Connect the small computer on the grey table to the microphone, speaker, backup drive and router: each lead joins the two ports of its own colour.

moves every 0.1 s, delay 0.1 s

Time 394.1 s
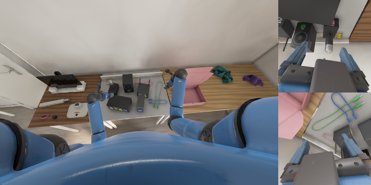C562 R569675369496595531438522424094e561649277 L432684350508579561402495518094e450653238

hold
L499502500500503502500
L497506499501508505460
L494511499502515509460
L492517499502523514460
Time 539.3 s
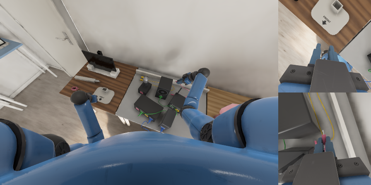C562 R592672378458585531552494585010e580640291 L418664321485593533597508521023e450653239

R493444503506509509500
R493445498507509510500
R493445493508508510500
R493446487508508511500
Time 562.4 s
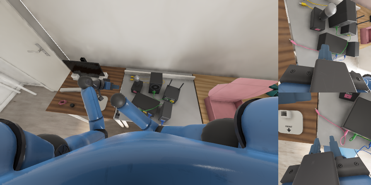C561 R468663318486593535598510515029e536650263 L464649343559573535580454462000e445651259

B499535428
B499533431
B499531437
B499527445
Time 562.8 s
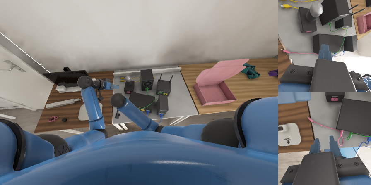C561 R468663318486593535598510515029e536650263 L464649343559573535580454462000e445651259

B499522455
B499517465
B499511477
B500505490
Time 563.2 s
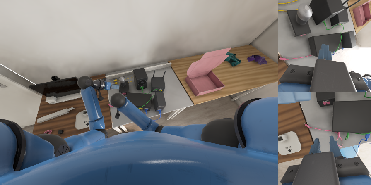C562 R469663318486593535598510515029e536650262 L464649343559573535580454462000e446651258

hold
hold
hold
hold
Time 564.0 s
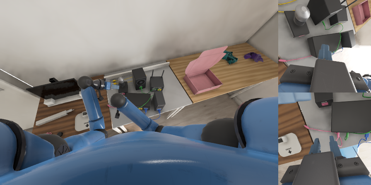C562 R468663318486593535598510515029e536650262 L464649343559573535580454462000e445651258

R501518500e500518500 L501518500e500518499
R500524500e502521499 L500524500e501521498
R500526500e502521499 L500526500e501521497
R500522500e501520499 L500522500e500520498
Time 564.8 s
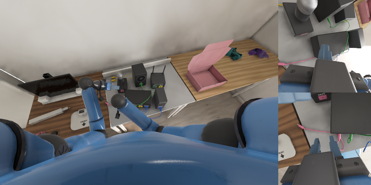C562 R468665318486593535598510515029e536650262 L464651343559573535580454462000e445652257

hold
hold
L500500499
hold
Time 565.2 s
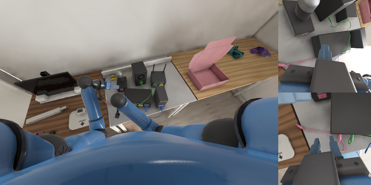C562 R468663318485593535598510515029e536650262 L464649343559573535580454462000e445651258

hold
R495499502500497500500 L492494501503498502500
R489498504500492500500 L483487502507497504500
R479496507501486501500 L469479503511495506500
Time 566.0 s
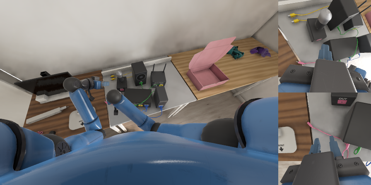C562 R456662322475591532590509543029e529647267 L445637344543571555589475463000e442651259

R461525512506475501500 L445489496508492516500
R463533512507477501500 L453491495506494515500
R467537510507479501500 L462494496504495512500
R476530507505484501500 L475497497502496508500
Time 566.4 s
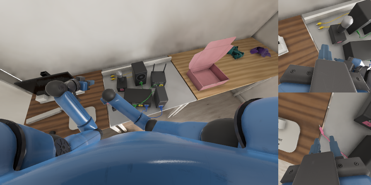C562 R438673328465589529569504573029e524645270 L422632342520571568596500471000e438651258

R486521505504490501500 L487499498501498505500
R494510502 L495499499
R499503500
hold
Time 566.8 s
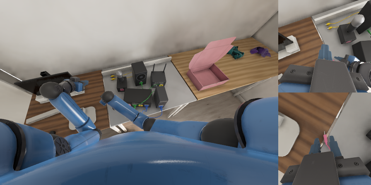C562 R431683330459587528555500583029e522643271 L414631341512571570596509474000e437651258

hold
hold
hold
R500504500
R500509500500499501500
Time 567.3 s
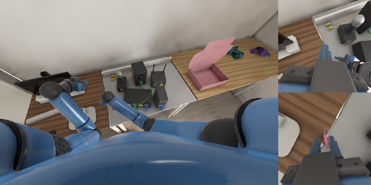C562 R431683330459587528556500583029e522643271 L414631341512571570596509475000e437651258

R500515500
R499519501
R498519501
R498515501
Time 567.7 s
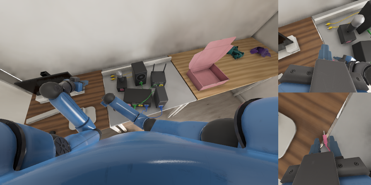C562 R430690330458586527555500584029e523644271 L414631341512571570596509475000e437651258

R499510501
R500506500
hold
hold
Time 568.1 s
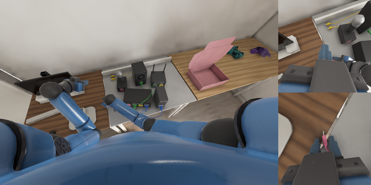C562 R430694331458586527555500584029e522644272 L414631341512571570596509475000e437651258

R500500500500499500471
R500500500
R500499500500500500500
hold
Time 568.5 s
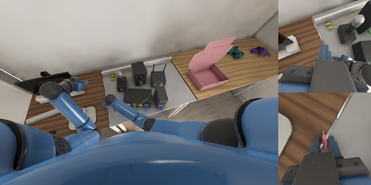C562 R430695331458586527554500584029e522644272 L414631341512571570596509475000e437651258

hold
hold
hold
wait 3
R500495500
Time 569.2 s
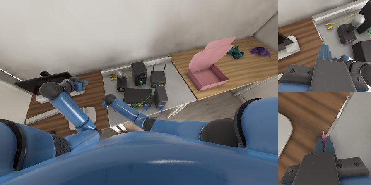C562 R430694330458586527554500584010e522644272 L414631341512571570596509475000e437651258

R502489501500501499500
R507480504499506497500
R514473508497512495500
R524471514497520492500
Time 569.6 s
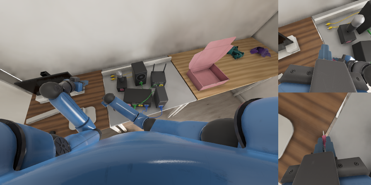C562 R431689331460587528558500582010e522643272 L414631341512571570596509475000e437651258

R533473519498527489500
R538482522499530488500
R542495524501531488500
R543509525504531489500
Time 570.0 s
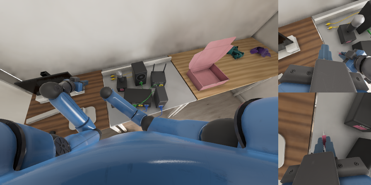C562 R447678340489592536586490551010e518640276 L414631341512571570596509475000e437651258

R541517524506529490500
R532516518506522493500
R521510511505514495500
R510505505
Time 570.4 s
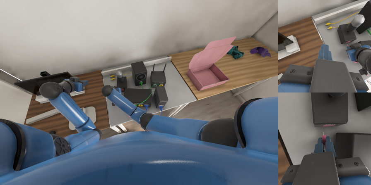C562 R461684349514590542596477516010e517639278 L414631341512571570596509475000e437651258

hold
R500500500500500500500
hold
hold
R500500501503500500500
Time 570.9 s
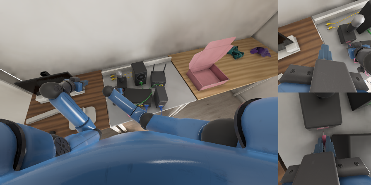C562 R464685351519588543596474510010e517639278 L414631341512571570596509475000e437651258

R500501501506501501500
R500501501506501501500
R500500502506500500500
R500500503
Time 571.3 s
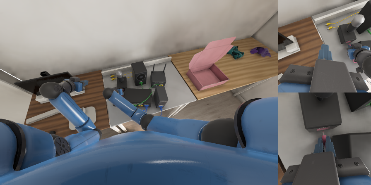C562 R464686351519584551596474507010e518640276 L414631341512571570596509475000e437651258

R500501503
R500500504
R500500504
R500499504
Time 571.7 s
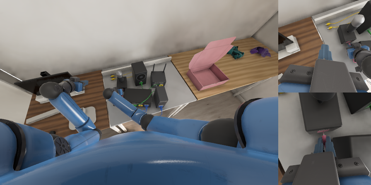C562 R464686353519584551596474507010e518640277 L414631341512571570596509475000e437651258

hold
R500500503501500500500
hold
R500499502
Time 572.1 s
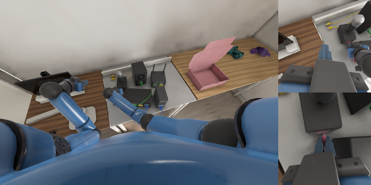C561 R464686354519584551596474507010e518640277 L414631341512571570596509475000e437651258

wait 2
R500499504
R500499507
R500500511
R499500513
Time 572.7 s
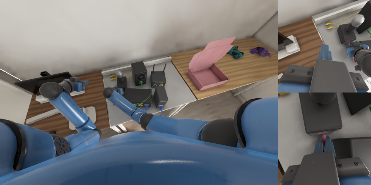C561 R464686354519584551596474507010e517639278 L414631341512570570596509475000e437651258

R499500514
R499500513
R500499510
hold
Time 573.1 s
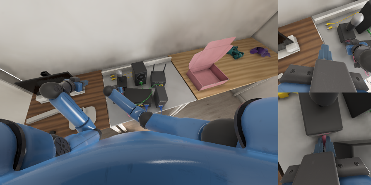C561 R463686358519584551596474507011e516638281 L414631341512570570596509475000e437651258

R500499501
R500499497
R501499496
hold
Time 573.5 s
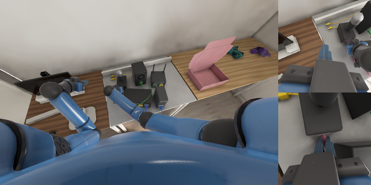C562 R463686357518583552596474507010e517638279 L414631341512571570596509475000e437651258

hold
hold
L505503504499501499500
R500499497 L510508511499504498500
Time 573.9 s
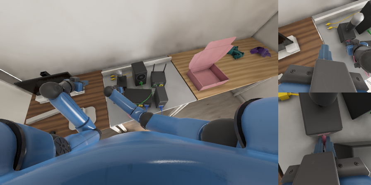C562 R464686357518583552596474507010e517639279 L414631341512571570596509475000e437651258

L517515521499507496500
L523521528498510494500
L526524532497512493500
L527525533498512492500
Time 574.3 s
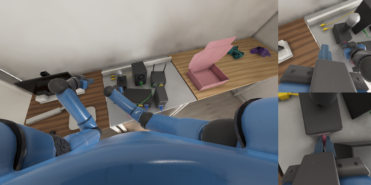C562 R463686357518583552596474507010e517638279 L423639352526571565593501463000e437650262

L528525534499512492500
L528525534499512492500
L528525533500512492500
L527526533501511491500
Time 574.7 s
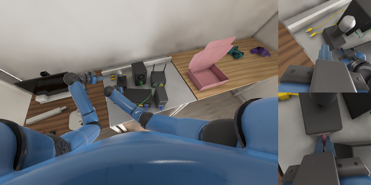C562 R463686357519583552596474507010e517638279 L433649366543569558585490448000e437648268

L527526533501511490500
L527526532500511490500
L527525529501510491500
L527522524501509491500
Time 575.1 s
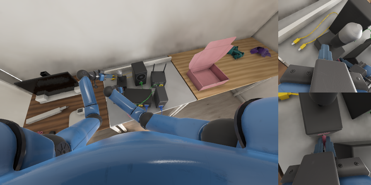C562 R463686357519583552596474507010e517639279 L445662381562561548572478434000e435643279

L522516516501507493500
L515509508501505495500
L507504502
hold
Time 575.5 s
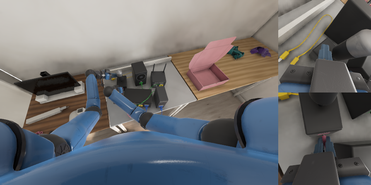C562 R463686357519583552596474507010e517638279 L455670389574553541561471426000e435638288

hold
L500499500
hold
L501501500
L503503500
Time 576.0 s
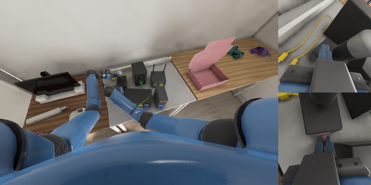C562 R463686357519583552596474507010e517639279 L455670389574553541561472426000e435638288

L505505502
L506508503500500499500
L506510502
L505510501
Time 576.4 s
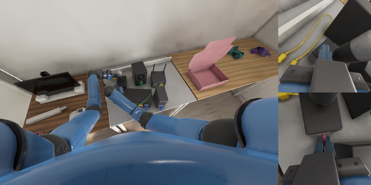C562 R463686357519583552596474507010e517639279 L457673390575552541561471426000e435637289

L503507500
L502508500
hold
hold
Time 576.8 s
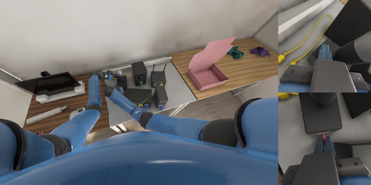C561 R464686358519583552596474507010e517639280 L458674392575551542561472426000e435637291

R499499502
R499499505
R499499511499500500500 L502508499
R499500515 L502508498
R499500516
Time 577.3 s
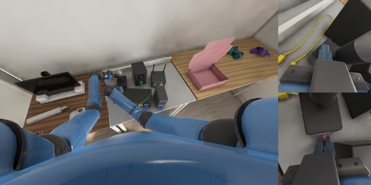C561 R463686359519584550596474507010e516637282 L457674392575551542561472426000e435637291

R500500515501499501500 L503508497
hold
R499500512
R499500507
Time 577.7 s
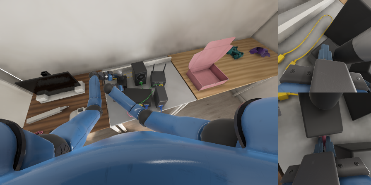C561 R463686361519585548596474508010e515636284 L458674392574551543561473426000e436637291

R500500504 L501508500
R500500503
L501508501
hold
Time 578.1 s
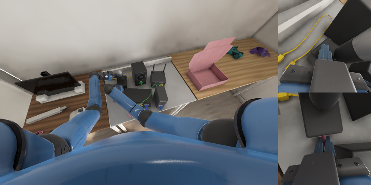C561 R463686360518585550596474508010e516637283 L458674391575551542561472426000e435637290

L501508502
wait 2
R500500501
R500500499501500500512
hold
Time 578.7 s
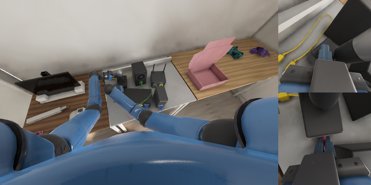C561 R463686360518584551596474508010e516637282 L458674391575551542561471426000e435637291

hold
hold
hold
L501509502499500501500
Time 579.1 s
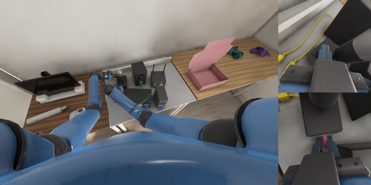C561 R463686360518584551596474508022e516637282 L458674391575551542561471426000e435637291

R500501501 L501508502
R499498500 L501507502
R499494498 L501505501
R498490496 L500502501
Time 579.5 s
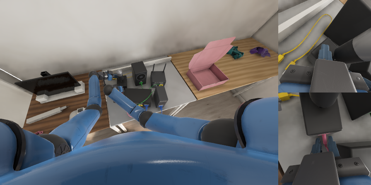C561 R463685359518584551596474508022e516638281 L458674391575551541560471426000e435637291

R498488494 L498496500
R498487495 L494489498500500501500
R498486497 L490483496501500502500
R500477500500501500500 L489478496502501504500
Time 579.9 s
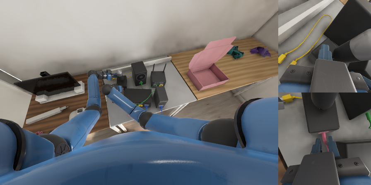C562 R462679356518584551596474508022e516638279 L456671390574553541561472426000e435637289

R502467503500502500477 L489475498503501506531
R509459506 L491472500503502508500
R517454507501501499500 L492471501503503510500
R526456509502502498500 L492472501503503512500
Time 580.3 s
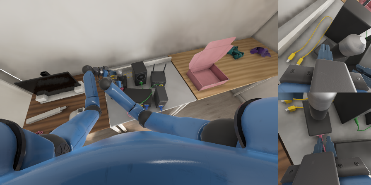C562 R465664358519584551596474506005e515637281 L451660389570558542562482423008e434637289

R534462511503502499500 L491477501502504513500
R540471513503502500500 L487487502502505515500
R545481515503502501500 L483499502502506516500
R549490516501502501500 L482508503501507517500
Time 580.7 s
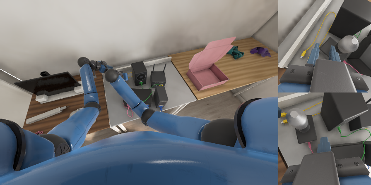C562 R483648364520582554597474502000e521639284 L445652390556573539558500418031e434634294

R550496516500502500500 L483515503501507517500
R551502514498503500500 L484522502501507516500
R551508511497504500500 L484528501500507516500
R547517510496503500500 L485533501500507516500
